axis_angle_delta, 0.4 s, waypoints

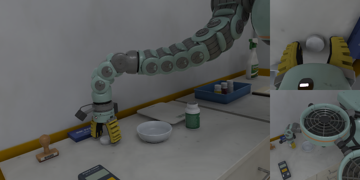R 466 400 22, 0 1 -100, 97 25 0, 59. Camera -140 748 350, 76 -61 -24, -64 -77 -7

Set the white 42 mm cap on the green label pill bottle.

position: -0.1 0.0 -0.7; rotation: 0.66 -0.72 -0.19 0.1; gripper: 5.6
